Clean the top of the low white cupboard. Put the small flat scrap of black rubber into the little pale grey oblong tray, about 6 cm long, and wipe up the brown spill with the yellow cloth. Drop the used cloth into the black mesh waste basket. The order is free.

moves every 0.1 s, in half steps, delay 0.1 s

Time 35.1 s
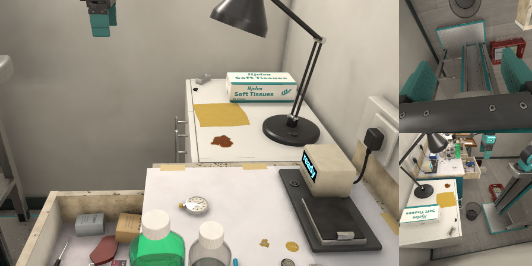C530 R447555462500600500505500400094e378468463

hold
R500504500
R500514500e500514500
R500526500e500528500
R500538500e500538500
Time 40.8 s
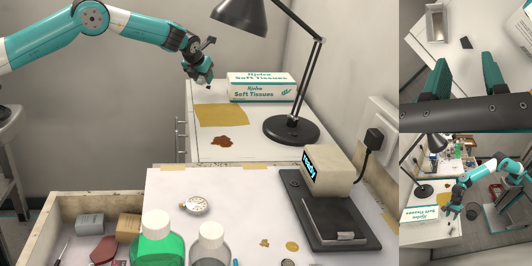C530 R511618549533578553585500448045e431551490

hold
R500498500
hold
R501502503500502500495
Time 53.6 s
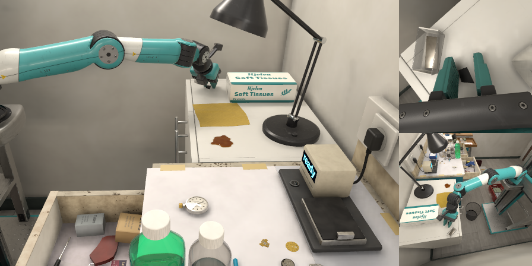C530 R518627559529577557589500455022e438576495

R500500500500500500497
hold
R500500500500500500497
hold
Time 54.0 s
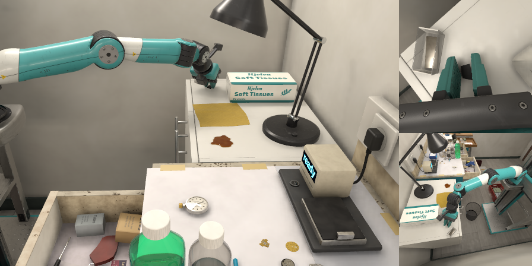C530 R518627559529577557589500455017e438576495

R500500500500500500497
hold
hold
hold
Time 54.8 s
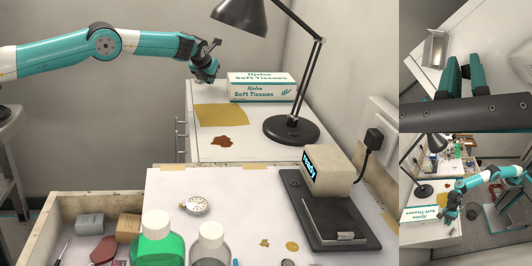C530 R515620560530577557588500453016e435566495

R461452543500508500500
R469468535498508499500
R484486519
hold
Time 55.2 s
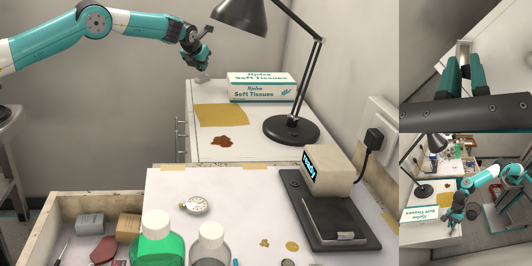C530 R509612567533577555586499449016e429555500

hold
R500498500
hold
hold
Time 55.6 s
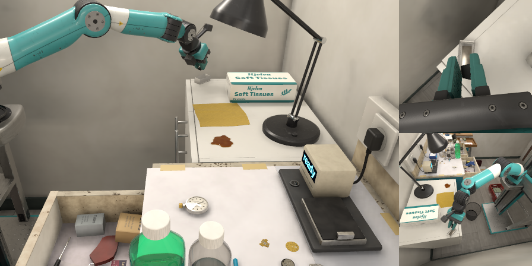C530 R509612567533577555586499449016e429555500

R507514516500504500500
R513528531500508500500
R514534534500510500500
R512530529502508501500
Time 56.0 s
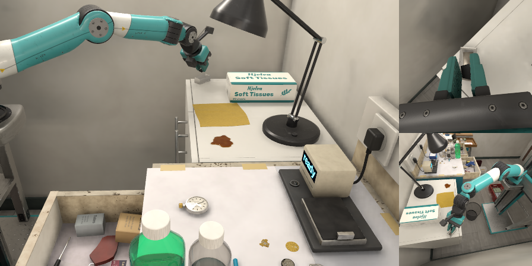C530 R511616572536577553583499445016e430563504

R507528520500504500500
R505520509
R502508505
R502504501500500500514
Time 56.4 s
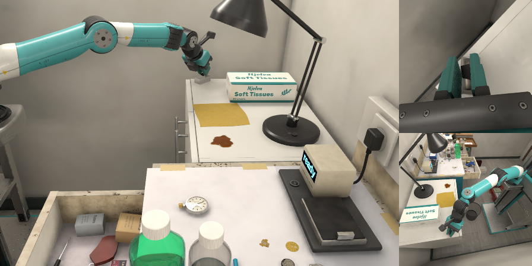C530 R512621575537577552582499443016e431569506

hold
R500500500
hold
hold
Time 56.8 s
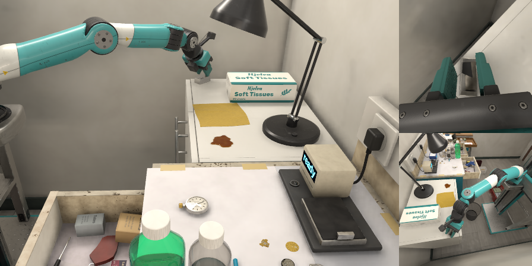C530 R512621575537577552582499443030e431569506

hold
R497478492499502502500
R496458479497502503506
R500466446492504510500
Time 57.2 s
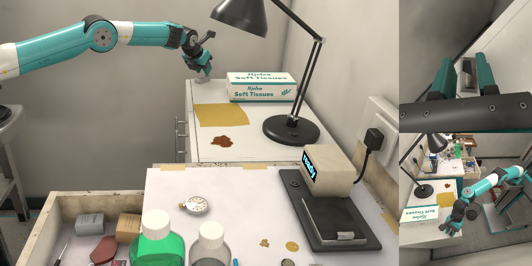C530 R512616573537578551582500442036e430565505

R507490412485506516507
R513502393483508517500
R513508391483508517506
R514510389483508517500
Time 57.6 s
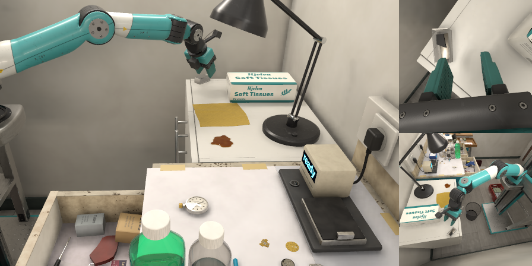C530 R514616552529587540578502438049e432559496

R514510389483508517507
R514510385481508516500
R513510391481508516504
R514508396481508514500
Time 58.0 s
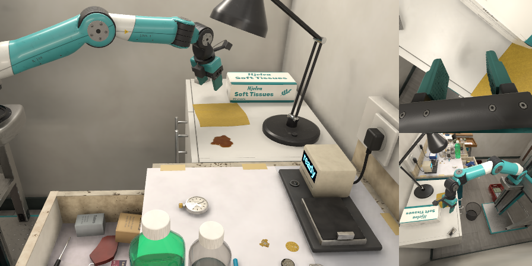C530 R517618528520594526574502433060e436560487

R511510403484508513500
R509508418485508511500
R509508424485508511500
R507506438488506508500
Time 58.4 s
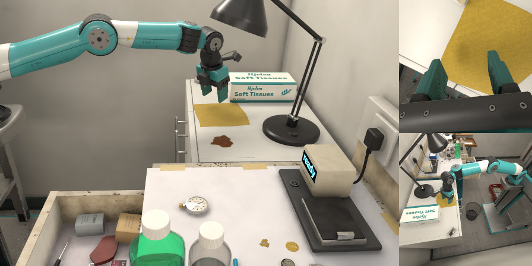C530 R520619508513598514570501428060e439563480

R507504451491504507500
R503502471
hold
hold
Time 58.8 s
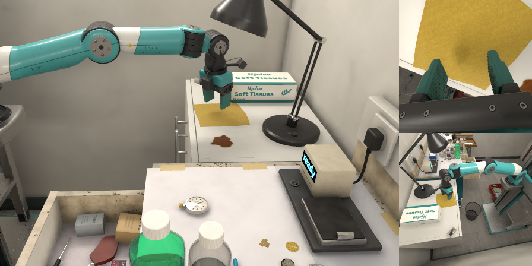C530 R520620501510599509569500427060e440566478

hold
R502524501
R502546501
R500548500
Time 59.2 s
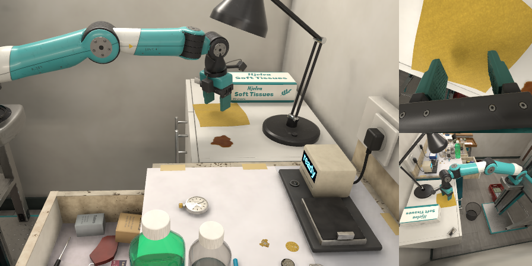C530 R521625501510599509569500427060e440567479

R500530500500500500488
R498516499
R498504499500500500480
R498502499
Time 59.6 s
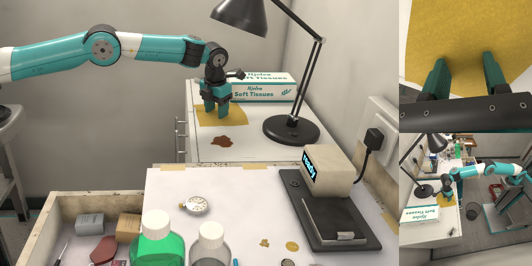C530 R520629501510599509569500427036e441568479

R499502497500500500490
R499502497500500500490
R497502497500500500490
R497502497500500500490
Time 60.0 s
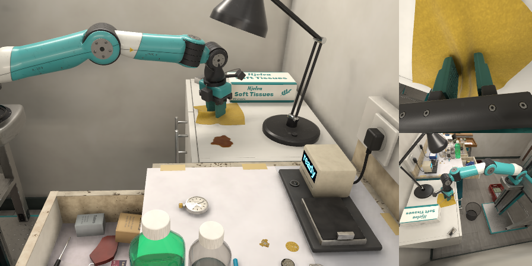C530 R520629501510599509569500427016e440567479

R498502499500500500492
R498502499500500500492
R499502497500500500495
R499502497
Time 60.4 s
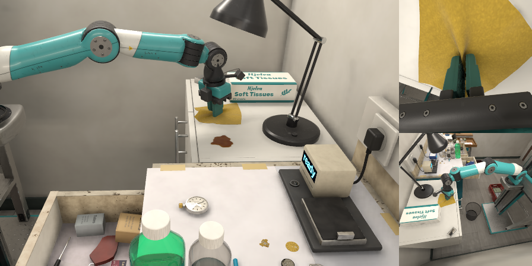C530 R520629501510599509569500427002e440566479

hold
hold
hold
hold
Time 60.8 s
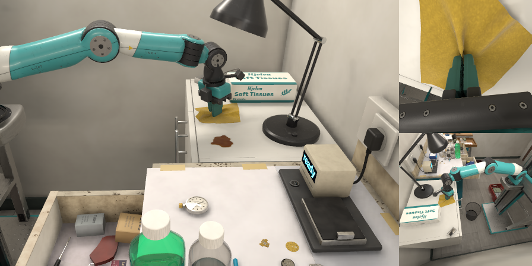C530 R520629501510599509569500427002e440566479

R494480500500502500500
R489458496500504500500
R491442486501514498500
R499446471498528499500
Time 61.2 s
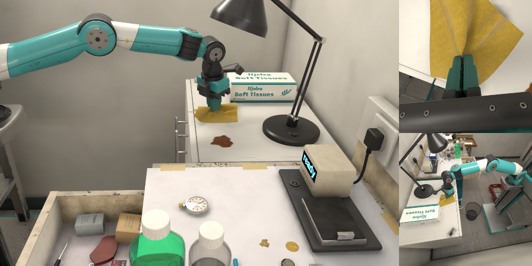C530 R518622499511599509565500424002e438559478

R513462458499546497500
R526488446501558496500
R534502442502562494500
R536508443502562494500
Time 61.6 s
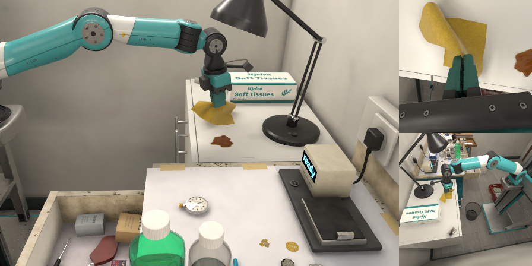C530 R523617488516599504529499404002e438559475

R531516445500550494500
R525526448500536494500
R519534458501520496500
R513540467
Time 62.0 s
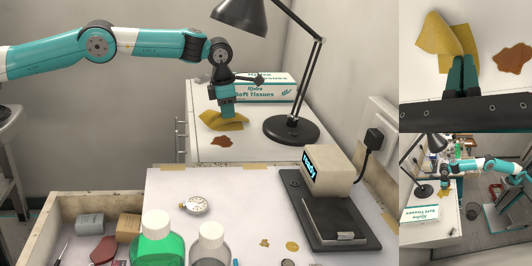C530 R529622477520598500501500400002e441566471

R509538471
R507532477
R506520485
hold
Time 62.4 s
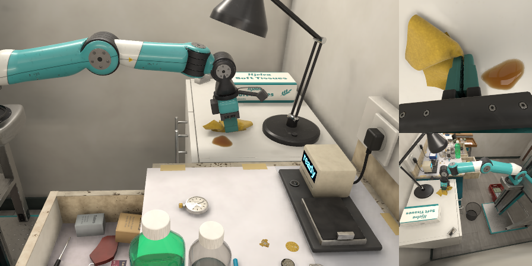C530 R530629472520598500501500400002e443572468

hold
hold
hold
R500506474
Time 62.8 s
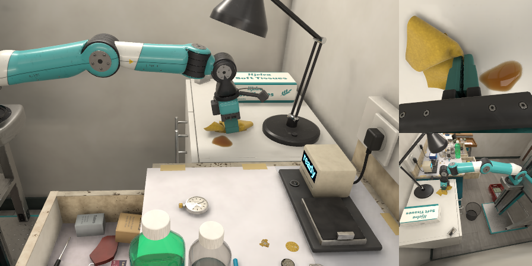C530 R531629472520598500501500400002e443572468

R498506445
R498506430
R499506426
R500506425
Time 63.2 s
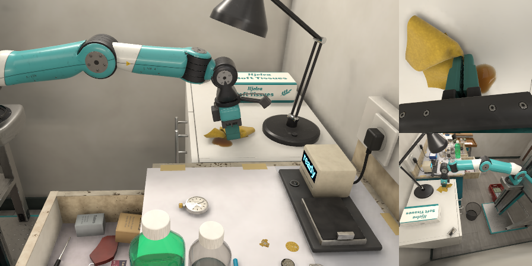C530 R531629459520598500501500400002e443571461

R499506426
R490506434
R484506444
R483506493
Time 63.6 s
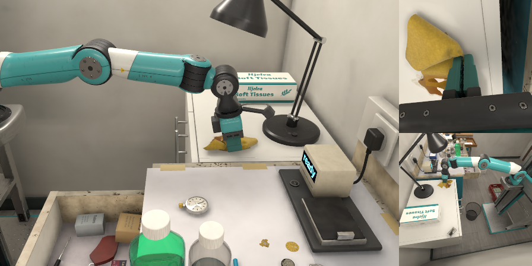C530 R529629445521598500501500400002e442570453

R485506542
R491506570
R497506577500500500500
R500506575
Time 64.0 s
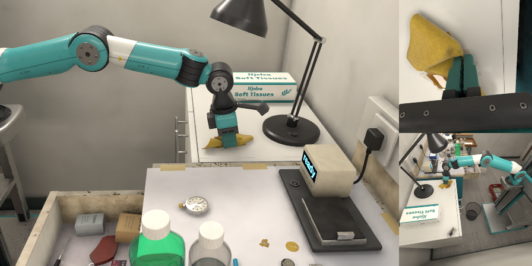C530 R527629456521598500501500400002e441563460

R498506575
R490506569
R482506555
R482506508
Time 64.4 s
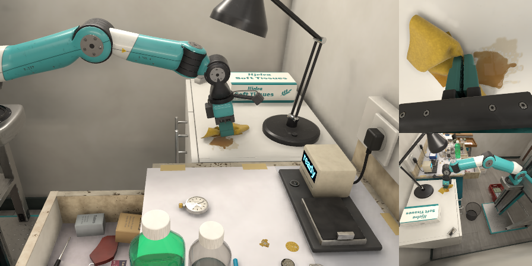C530 R525629470521598500501500400002e439560467

R487506458
R493506432
R496506425
R497506426
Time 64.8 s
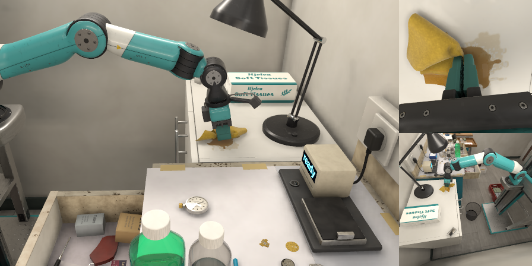C530 R524629458521598500501500400002e439558460

R497506428
R487506436
R480506453
R483506500
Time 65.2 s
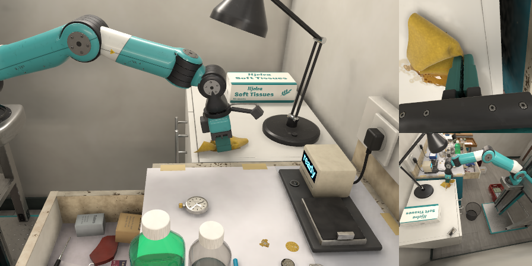C530 R522629445521598500501500400002e437556453

R488506545
R493506571
R497506577
R499506577
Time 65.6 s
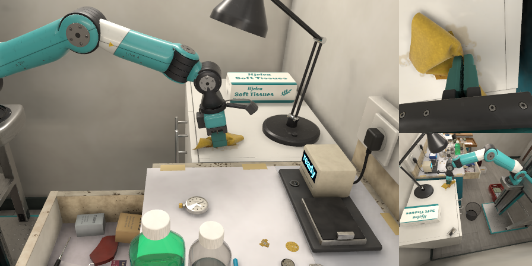C530 R520629457521598500501500400002e437553460

R498506575
R487506559
R478506539
R482506497
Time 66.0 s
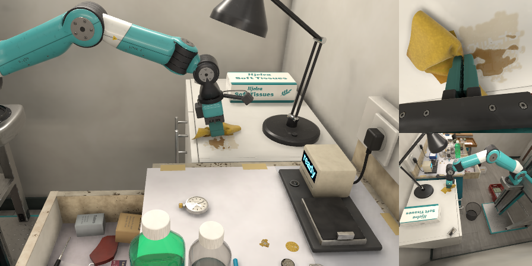C530 R518629469521598500501500400002e435550466

R489506452
R494506429
R496506425
R498506424
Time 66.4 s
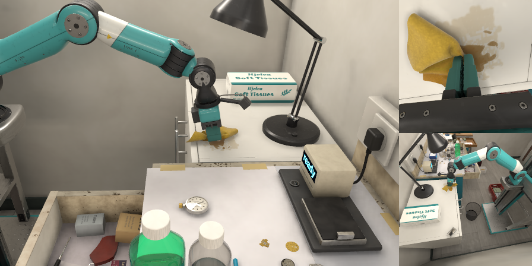C530 R517629457521598500501500400002e435549460

R498506430
R489506459
R480506492
R483506532
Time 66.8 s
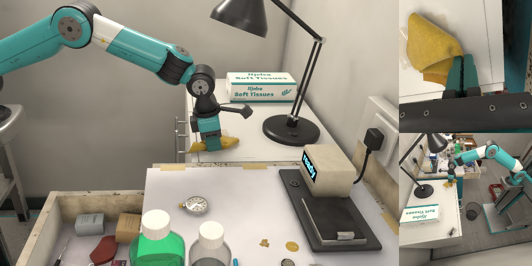C530 R515629448521598500501500400002e433548455

R493506562
R498506575
R501506578
R506506576
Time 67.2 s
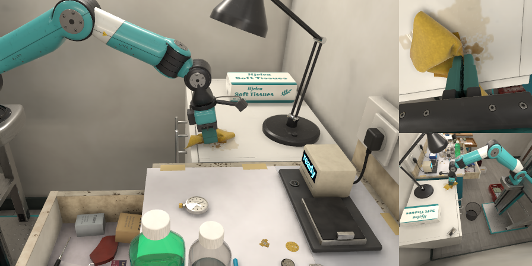C530 R514629461521598500501500400002e433547462

R511506563
R513506516
R513506468
R508506437
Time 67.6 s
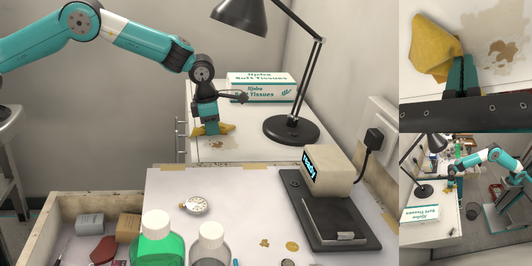C530 R517629465521598500501500400002e435549464

R502506425
R498506424
R500506429
R510506442
